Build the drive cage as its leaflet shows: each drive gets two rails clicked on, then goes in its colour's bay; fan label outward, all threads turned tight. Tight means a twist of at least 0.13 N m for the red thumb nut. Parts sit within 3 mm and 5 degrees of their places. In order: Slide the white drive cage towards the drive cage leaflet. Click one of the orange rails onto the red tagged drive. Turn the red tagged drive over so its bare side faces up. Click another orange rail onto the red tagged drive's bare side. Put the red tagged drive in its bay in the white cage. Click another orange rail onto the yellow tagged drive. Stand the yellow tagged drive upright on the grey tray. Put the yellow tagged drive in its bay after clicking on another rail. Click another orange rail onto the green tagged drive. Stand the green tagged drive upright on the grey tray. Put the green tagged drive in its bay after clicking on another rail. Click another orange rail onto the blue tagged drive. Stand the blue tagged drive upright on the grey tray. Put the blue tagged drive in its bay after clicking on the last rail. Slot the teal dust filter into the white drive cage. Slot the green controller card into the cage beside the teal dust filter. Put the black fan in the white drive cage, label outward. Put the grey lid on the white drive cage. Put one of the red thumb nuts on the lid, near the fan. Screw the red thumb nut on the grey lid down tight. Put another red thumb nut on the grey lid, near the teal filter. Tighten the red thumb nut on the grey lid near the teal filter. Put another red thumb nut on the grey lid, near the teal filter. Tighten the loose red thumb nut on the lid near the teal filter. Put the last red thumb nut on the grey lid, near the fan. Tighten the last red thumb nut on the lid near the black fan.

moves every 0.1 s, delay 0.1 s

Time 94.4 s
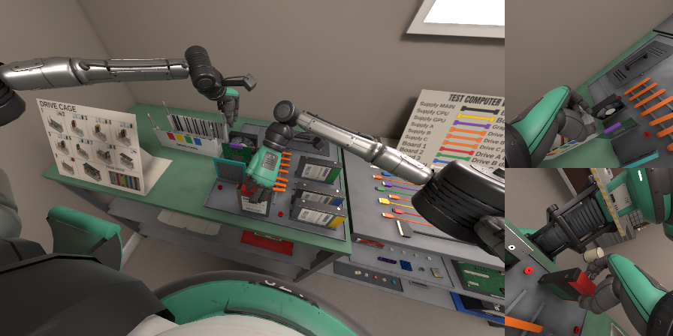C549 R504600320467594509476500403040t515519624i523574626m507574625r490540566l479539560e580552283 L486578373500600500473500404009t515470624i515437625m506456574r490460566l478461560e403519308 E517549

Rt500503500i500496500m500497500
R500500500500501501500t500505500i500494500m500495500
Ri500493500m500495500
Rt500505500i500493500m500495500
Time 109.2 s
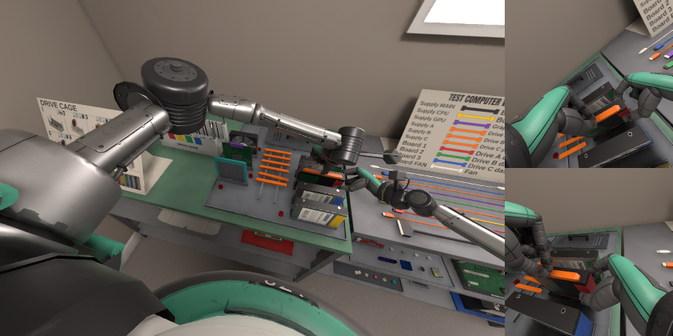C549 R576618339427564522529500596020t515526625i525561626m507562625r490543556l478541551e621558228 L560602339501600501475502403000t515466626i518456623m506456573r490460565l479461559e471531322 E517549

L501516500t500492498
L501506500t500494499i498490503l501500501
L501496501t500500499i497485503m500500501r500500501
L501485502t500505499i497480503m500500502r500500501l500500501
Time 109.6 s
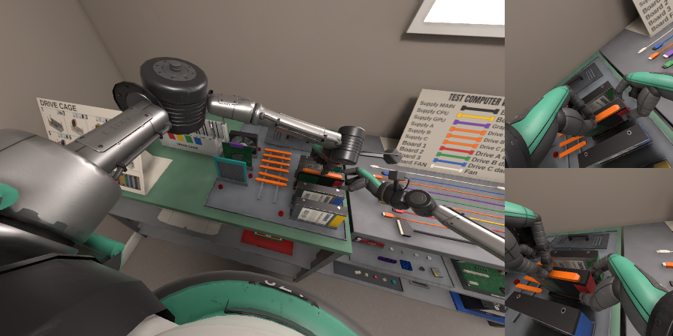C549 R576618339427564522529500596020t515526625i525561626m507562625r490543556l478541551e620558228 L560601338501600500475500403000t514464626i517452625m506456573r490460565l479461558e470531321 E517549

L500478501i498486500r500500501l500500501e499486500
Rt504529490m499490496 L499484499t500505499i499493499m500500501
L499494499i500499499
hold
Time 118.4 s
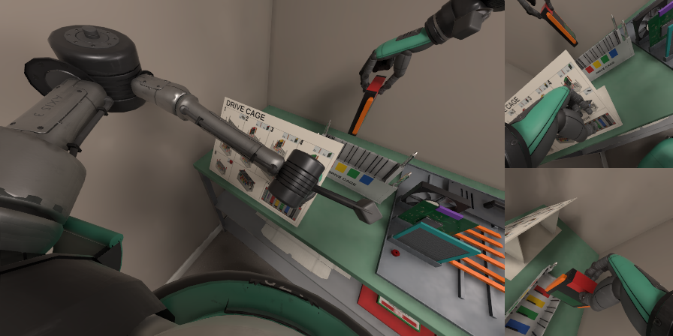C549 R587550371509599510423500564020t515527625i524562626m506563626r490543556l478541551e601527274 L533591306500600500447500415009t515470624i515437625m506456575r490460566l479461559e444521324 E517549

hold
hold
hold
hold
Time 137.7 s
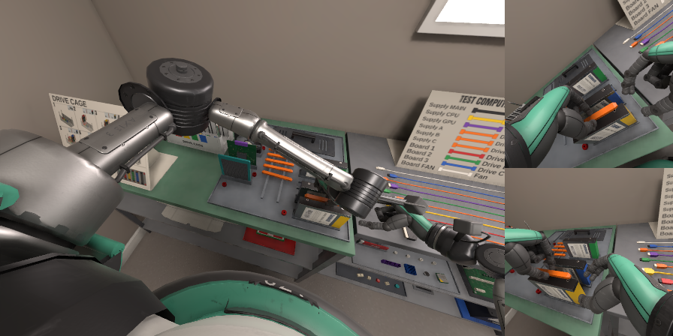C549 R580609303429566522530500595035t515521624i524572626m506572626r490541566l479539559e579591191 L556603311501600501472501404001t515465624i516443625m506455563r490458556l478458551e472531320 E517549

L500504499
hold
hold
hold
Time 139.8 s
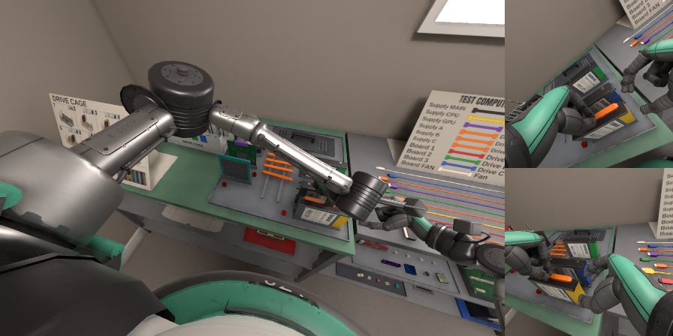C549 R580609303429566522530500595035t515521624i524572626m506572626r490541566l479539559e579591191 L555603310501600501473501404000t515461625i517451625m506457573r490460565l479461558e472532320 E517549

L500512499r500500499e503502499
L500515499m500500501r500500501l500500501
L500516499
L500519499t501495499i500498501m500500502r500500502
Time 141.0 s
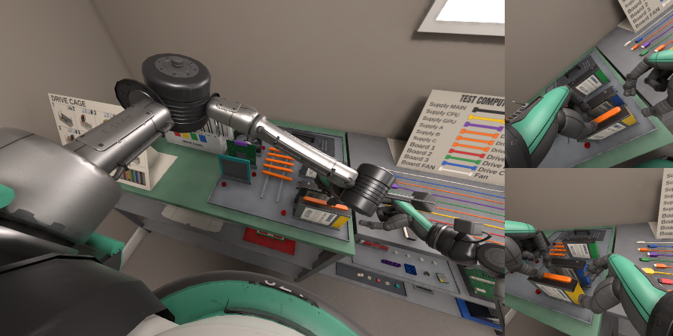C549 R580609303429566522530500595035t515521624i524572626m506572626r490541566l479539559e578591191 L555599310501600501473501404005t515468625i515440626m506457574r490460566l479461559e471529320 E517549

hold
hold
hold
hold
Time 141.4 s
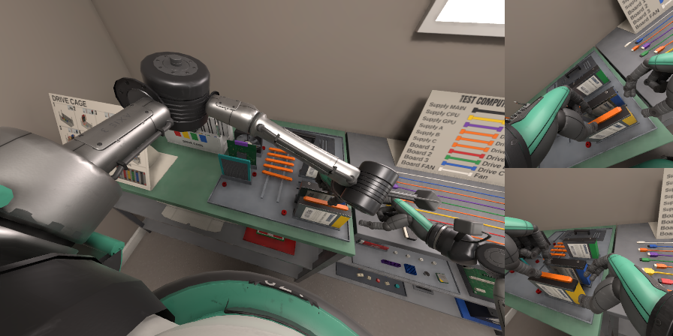C549 R580609303429566522530500595035t515521624i524572626m506572626r490541566l479539559e579591191 L555597310501600501473501404008t515470625i515436626m507457574r490460566l479461559e471529320 E517549

L489497502e490494503
R499500500 L477493506e478491506
R494504501 L460489512e459488509
R489510502 L447486516e445486508
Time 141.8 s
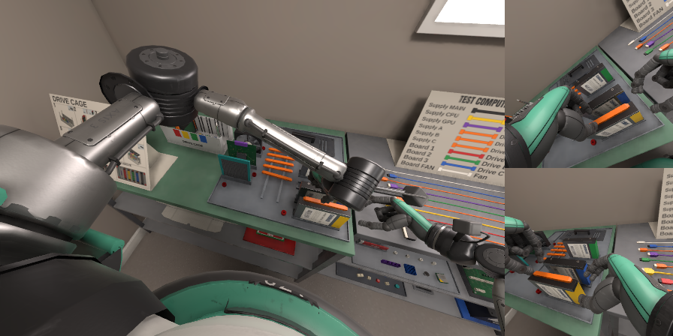C549 R580610304429566523530500595035t515521624i524572626m506572626r490541566l479539559e578591191 L548595312501600501473501404009t515470625i515436626m507457574r490460566l479461559e467527322 E517549

R484513503500500499500 L441483522e436486503
R483514503 L443483526e432488497
R485513503 L449485530e435490491
R488511503 L457487534e443491487
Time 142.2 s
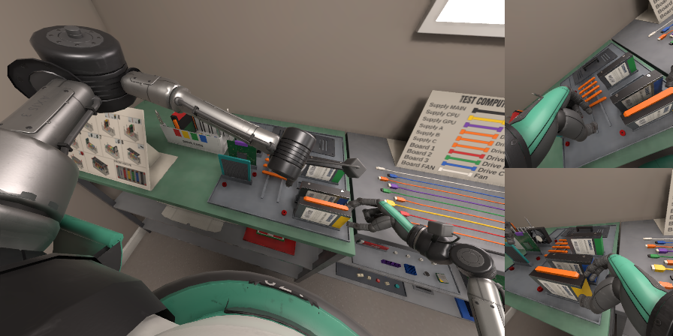C549 R574615305429567522530500595035t515521624i524572626m506572626r490541566l479539559e576592191 L524588323501600501473501404009t515470625i515436626m507457574r490460566l479461559e440521323 E517549

R491509503 L465488538500501501500
R492507502 L470489542
R495505501 L472490545
Rt500503500i500497500m500497500 L474491546500501500500
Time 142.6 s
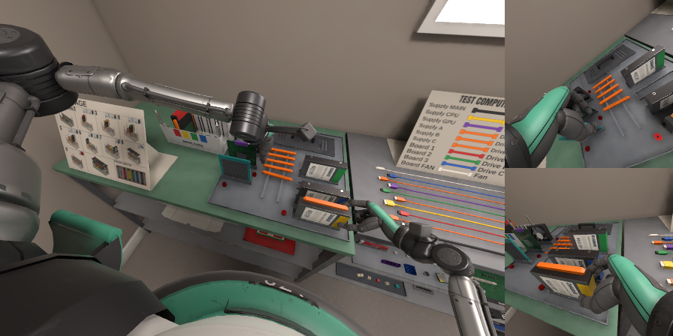C549 R570619306429567522530500595035t515521624i524572626m506571625r490541566l479539559e573593191 L509584340500600501472501404009t515470625i515436626m507457574r490460566l479461559e418519317 E517549

R500500501499501500500t500505500i500494500m500495500 L475491546e482498489
Rt500505500m500495500 L475491546
R500500500500500500500t500504500i500494500m500495500 L475490546
Rt500504500i500494500m500495500 L475491543
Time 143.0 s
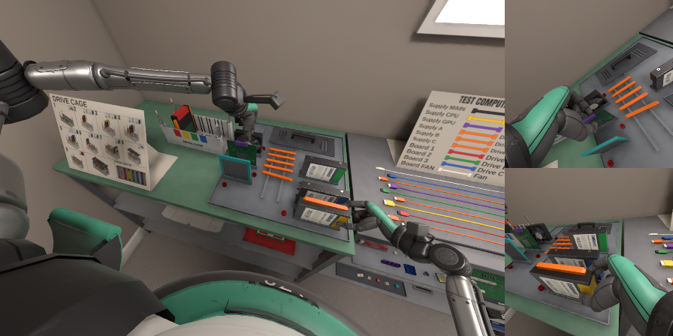C549 R569620306429567523531500595026t515526624i524566626m506566626r490541566l479539559e572593191 L499580361500600500471500404009t515470625i515436626m507457574r490460566l479461559e410519313 E517549

Rt500504500i500497500m500499500 L480492535500501500500
R499498500t500504499i499497499m500497499 L486495525
R497490500500500499500t501514496i498493497m500493497r500500498l500500498 L492498513
R493481501500500497500t502522493i498488496m500488495r500500497
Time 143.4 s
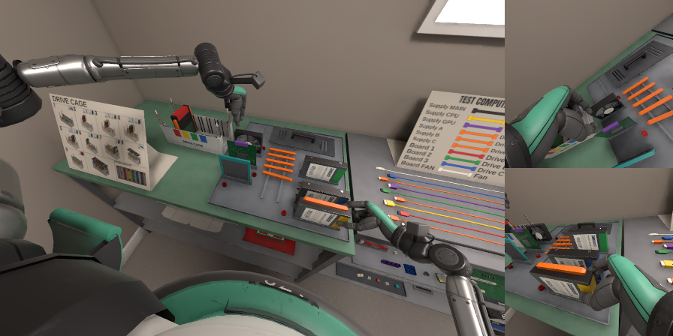C549 R569619306430567522531500595023t514527624i524565626m506565626r490541566l479539559e572593191 L491577374500600499470500405009t515470625i515436626m507457574r490460566l479461559e407519311 E517549

R489473503499500494500t504525492i498487496m500488495l501500497 L500499499
R485468505498500492500t504525491i498486496m500487495r500500497
R480469506497499490500t504526491r500500497l501501497
R477471507496499488500m499488495
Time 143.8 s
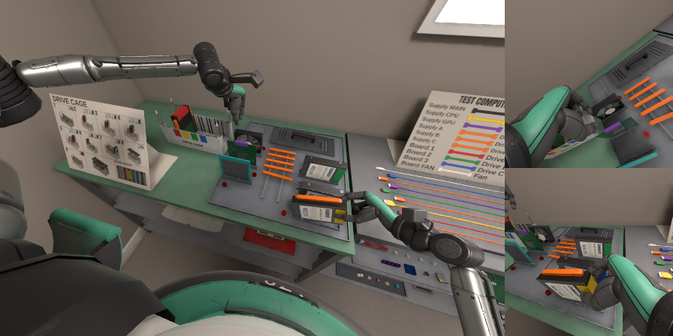C549 R564608308437575520531500595020t514528624i523563626m507563625r490540562l479539556e574593193 L491577375500600500470500405009t515470625i515436626m507457574r490460566l479461559e407520311 E517549

R474475508496500486500r500500497l500500498
R471480508496500485500l500500498
R469485509495500484500r500501497l500500498
R469489509495500483500e496508543
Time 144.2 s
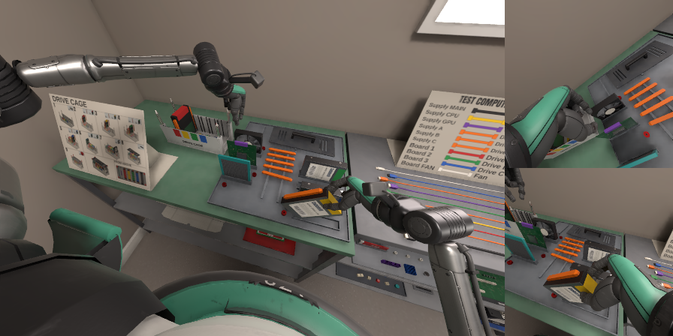C549 R552600311455588514530500595020t514528624i523563626m506563625r491540559l479540553e577596203 L491577374500600500470500405009t515470625i515436626m507457574r490460566l479461559e407520311 E517549

R475489507495500483500
R480488506495500483500t505526491m500489496r499501498l500501499
R479487506495500484500
R472488508496500486500
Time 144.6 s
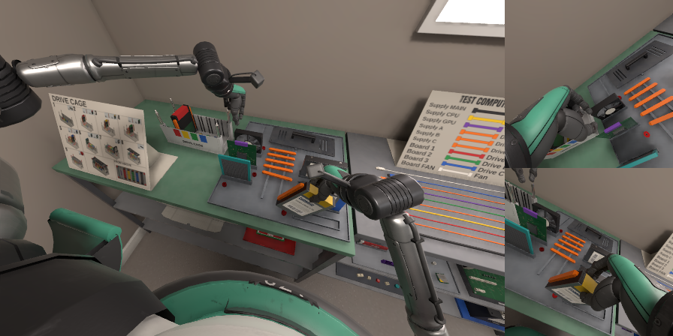C549 R543596314480598507531500595020t514528624i523563626m506563625r490542557l479540552e576598222 L491577374500600500470500405009t515470625i515436626m507457574r490460566l479461559e407519311 E517549

R463490510497499489500e487494547
R457492512497499492500r500501499l500501499e494487550
R458495516498500493500e491484549
R463496521498500495500e480486541
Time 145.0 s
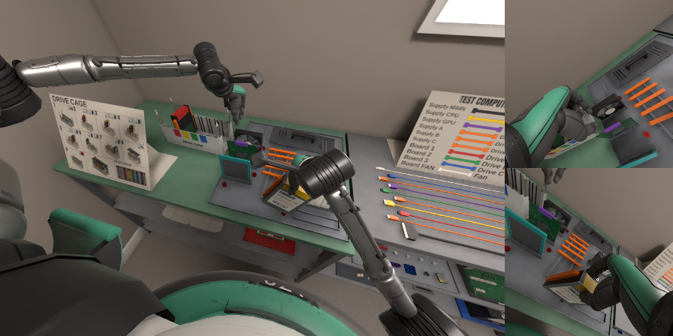C549 R529594318494600502530500595020t515528624i523563626m507563625r490542556l478541551e572595243 L491577374500600500470500405009t515470625i515436626m507457574r490460566l479461559e407519311 E517549

R474499527499500497500e479490530
R485501531
R494505522
R499508510
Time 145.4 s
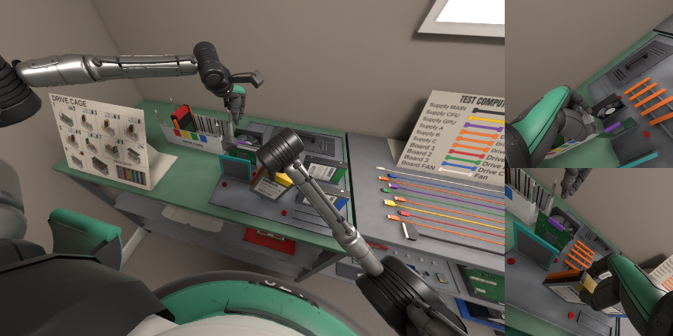C549 R517594331501600500530500595020t516528624i523563626m507563625r490543555l478542551e564589257 L491577374500600500470500405009t515470625i515436626m507457574r490460566l479461559e407519311 E517549

R501510502
R501510499
R500505499
Rt502526491i499487496
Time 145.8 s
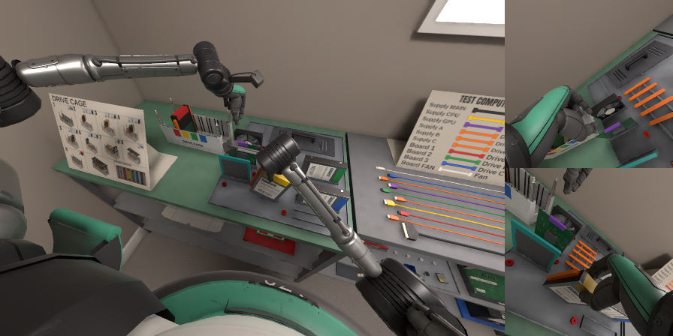C549 R517598333500600501530499595020t516528624i523563626m507563625r490543555l478542551e564590256 L491577374500600500470500405009t515470625i515436626m507457574r490460566l479461559e407519311 E517549

hold
hold
hold
hold
hold
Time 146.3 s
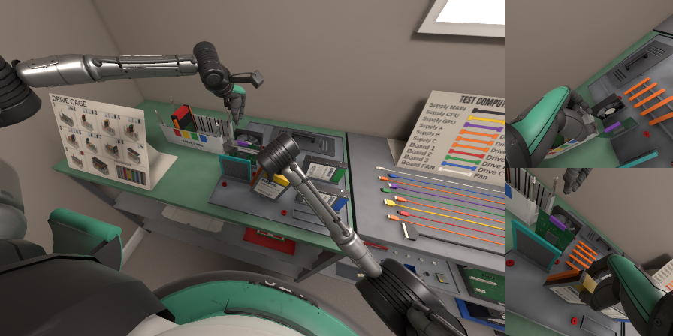C549 R517598333500600501530499595020t516528624i524563626m507563625r490543555l478542551e564590256 L491577374500600500470500405009t515470625i515436626m507457574r490460566l479461559e407519311 E517549

R500498500
hold
hold
hold
hold
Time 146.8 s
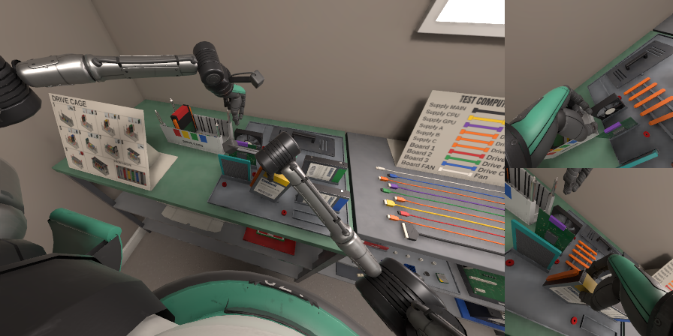C549 R517598333500600500530500595020t515528624i524563626m507563625r490543555l478542551e564590256 L491577374500600500470500405009t515470625i515436626m507457574r490460566l479461559e407519311 E517549

R500498499
hold
R500498500
hold
hold
R500498499
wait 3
R500502500t501518494i499492497m499493497
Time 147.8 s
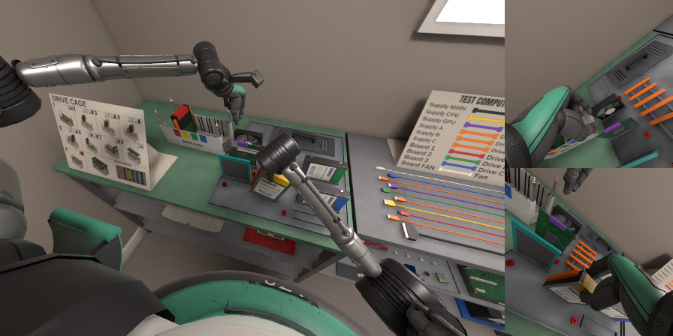C549 R517598332500600500530500595020t515528624i524563626m507563625r490543555l478542551e564590256 L491577374500600500470500405009t515470625i515436626m507457574r490460566l479461559e407519311 E517549

R501503500500501500500t500504499i500498499m500498499
R501503500t500499500i500501500m500501500
R501503500499500500500t500499500i500502500m500502500
R501502500499499500500t500499500i500502500m500502500
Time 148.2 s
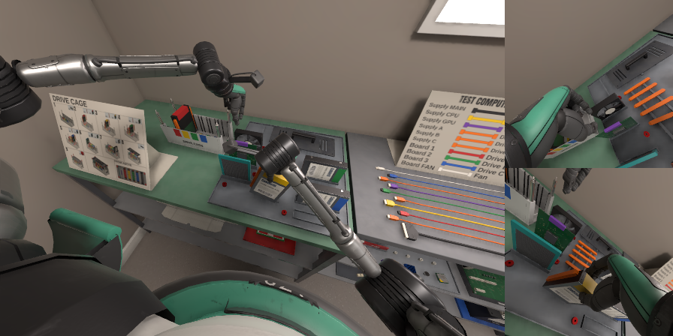C549 R517599333500600501531499595024t516526625i524564626m507564625r490543555l478542551e564590256 L491577374500600500470500405009t515470625i515436626m507457574r490460566l479461559e407519311 E517549

R501499500t500498500i500503500m500503500
R501491499t500494500i500507500m500507500r500499502l500499501
R500482499500499500500t499490500i499511500m500511500r500498506l501498505
R499478500501493499500t499493500m500509500r500499505l500499504
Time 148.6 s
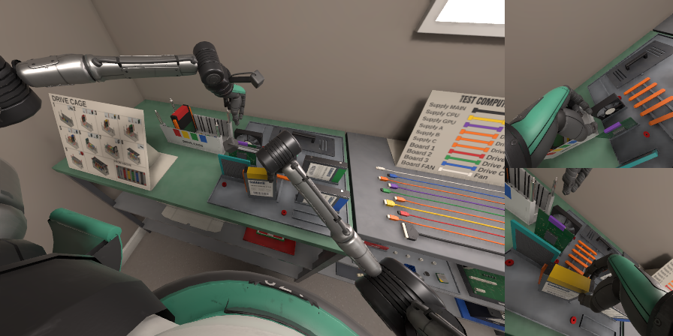C549 R517597333500600500530500595033t516522625i524570626m507570625r490542556l478541551e564590256 L491577374500600500470500405009t515470625i515436626m507457574r490460566l479461559e407519311 E517549

R500480500501486498500t500497500i500505500r500499503l501498504e515489512
R500488500500475497500i500501500m500501500r500499505l500499504e537481514
R500496499500466496500l501499504e550475512
R500500498500462496500r500500504e544479505
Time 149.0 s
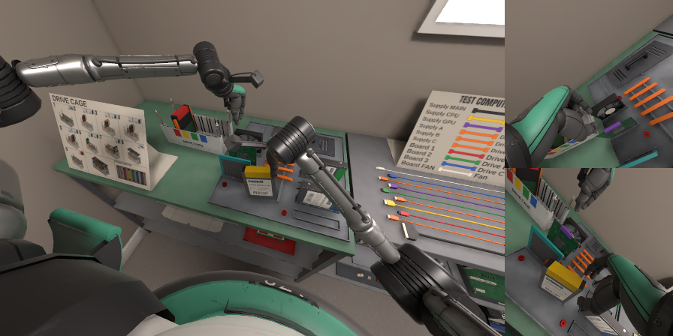C549 R517590333504600501502499600045t515517625i524577626m507577625r490540563l478539557e571585261 L491577374500600500470500405009t515470625i515436626m507457574r490460566l479461559e407519311 E517549

R500501498500462496500
R499500498501462496500r500500501l500500501
R499500499502462497500
R500501499502461498500
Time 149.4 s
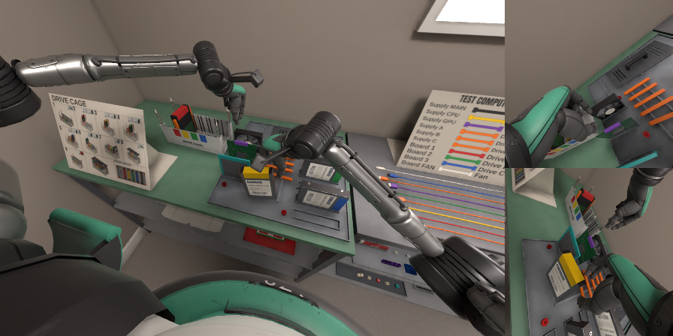C549 R517589332509599506448499585044t515517625i524576626m507577625r490540566l479539559e585578262 L491577374500600500470500405009t515470625i515436626m507457574r490460566l479461559e407519311 E517549

R501501499502461498500
R502501499503462498500
R502500499504462499500
R501500499504462499500
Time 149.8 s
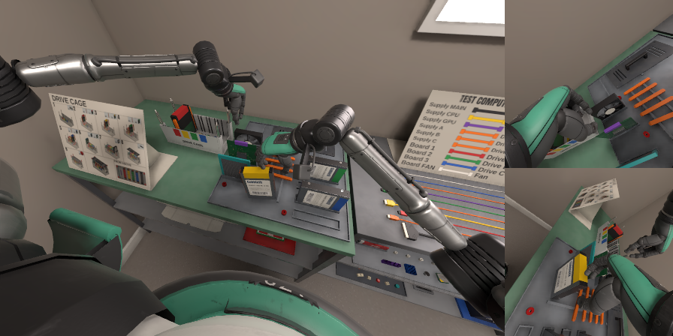C549 R517590332507599515410499543044t515517625i524576626m507577625r490540566l479539559e591573262 L491577374500600500470500405009t515470625i515436626m507457574r490460566l479461559e407519311 E517549

R501500499503462499500
R502501499503461500500
R504501500503461501500
R506501500503462501500
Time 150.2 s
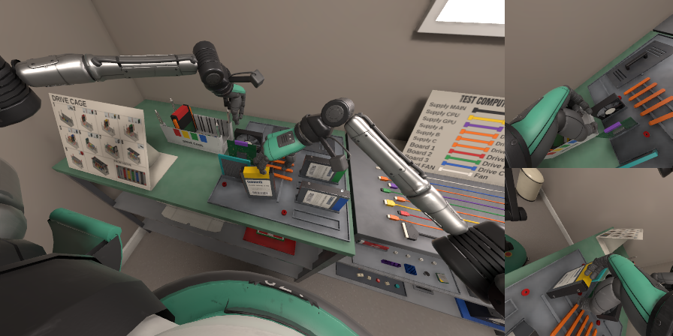C549 R517589332498598521400499494044t515517625i524576626m507577625r490540566l479539559e592569266 L491577374500600500470500405009t515470625i515436626m507457574r490460566l479461559e407519311 E517549

R506501499503462502500
R507501499503462503500
R508501499503462503500
R508501500503462502500
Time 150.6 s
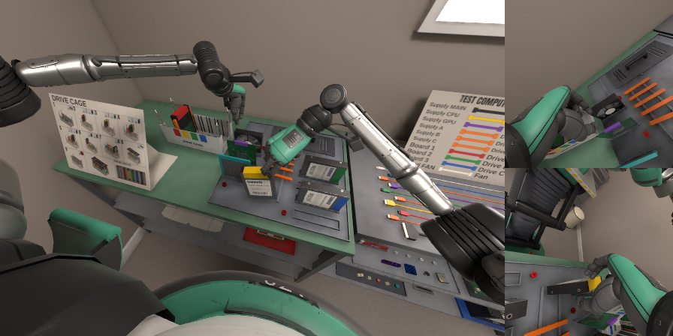C549 R520590332480596520424498435044t515517625i524576626m507577625r490540566l479539559e587565272 L491577374500600500470500405009t515470625i515436626m507457574r490460566l479461559e407519311 E517549

R507501500503463502500e488479518
R506501500502470502500e493476516
R505500500501480501500e496480511
R502500500501489500500e498489506
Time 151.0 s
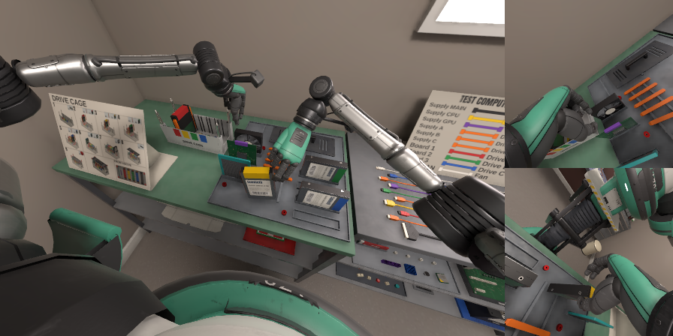C549 R522590331468594512464500407044t515517625i524576626m507577625r490540566l479539559e583557279 L491577374500600500470500405009t515470625i515436626m507457574r490460566l479461559e407519311 E517549

hold
R500500499
hold
hold
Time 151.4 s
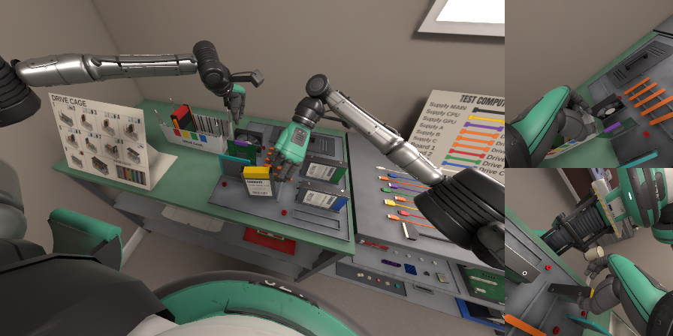C549 R522590331468594510470500405044t515517625i524576626m507577625r490540566l479539559e582554281 L491576374500600500470500405009t515470625i515436626m507457574r490460566l479461559e407519311 E517549

hold
R493495502e497493504
R485491504e492485509
R478492506499497498500e483478514
R474495507499494496500e474475517
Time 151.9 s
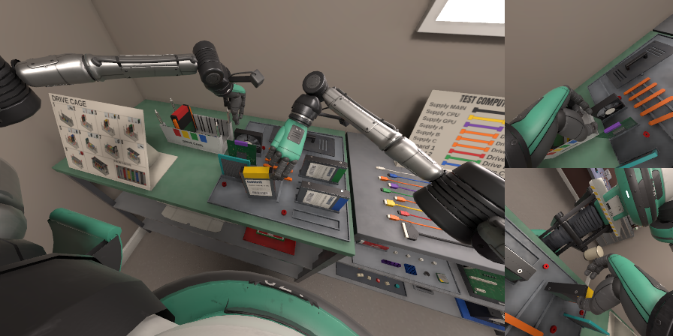C549 R519588332468594510470500405044t515517625i524576626m507577625r490540566l479539559e581551282 L491577374500600500470500405009t515470625i515436626m507457574r490460566l479461559e407519311 E517549

R476500507499493495500e470478515
R481504506499493495500
R489504503499496496500
hold
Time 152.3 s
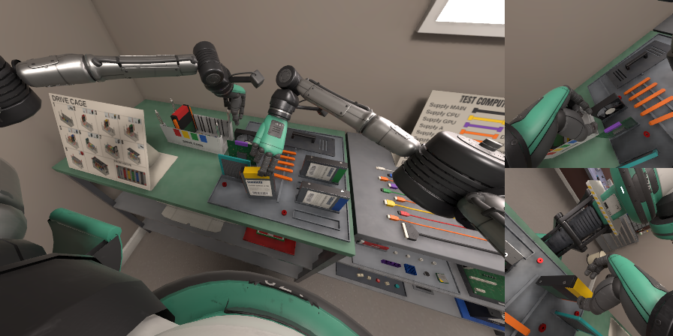C549 R510588334472596506478500402044t515517625i524576626m507577625r490540566l479539559e568543289 L491577374500600500470500405009t515470625i515436626m507457574r490460566l479461559e407519311 E517549

R501499500
hold
hold
hold
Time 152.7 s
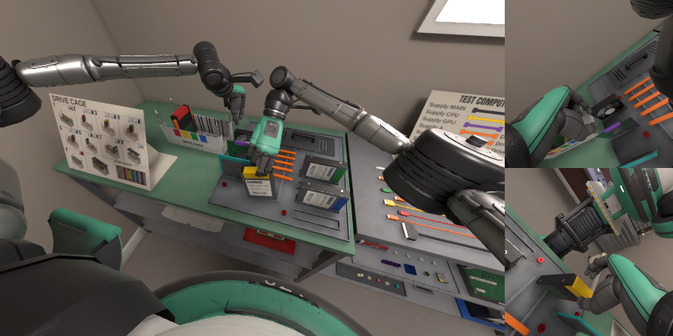C549 R508589335475597505480500402044t515517625i524576626m507577625r490540566l479539559e566542289 L491577374500600500470500405009t515470625i515436626m507457574r490460566l479461559e407519311 E517549

hold
hold
R498507499500499501500t500503500i500498500m500499500e499499500
R495515499t500508499i500496499m499496499r500500499l500500499e497498501
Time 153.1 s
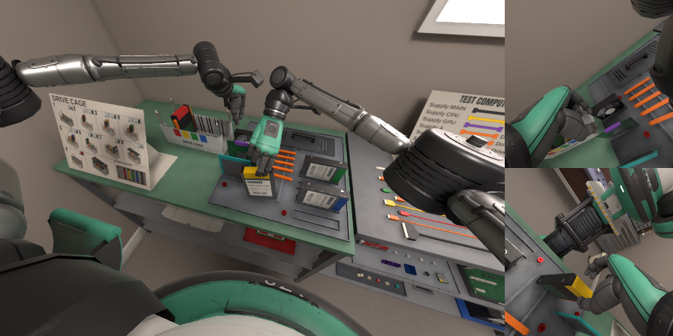C549 R509589335475597505480500402044t515517625i524576626m507577625r490540566l479539559e566542289 L491577374500600500470500405009t515470625i515436626m507457574r490460566l479461559e407519311 E517549

R494517500501499500500t500503500i500498500m500499500r500500501l501500500e496497501
R494517500t500499500m500499500e495498501
R495514500r500500501l500500501e494501501
R497512500e495503500
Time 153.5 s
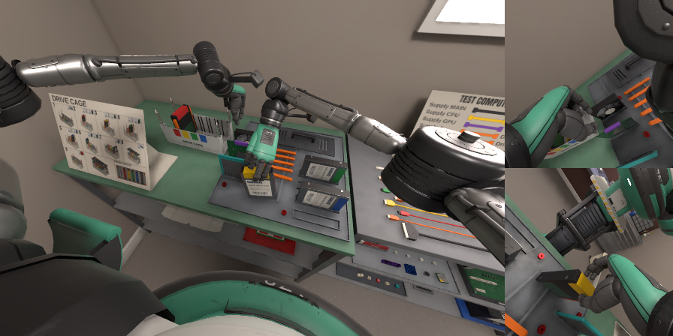C549 R506596335474596505482500402038t515521624i524574625m506575625r490540566l479539559e564541290 L491577374500600500470500405009t515470625i515436626m507457574r490460566l479461559e407519311 E517549

R499507500
Rt500503500i500496500m500497500
Rt500506500i500494500m500495500
R500499500499501500500i500494500
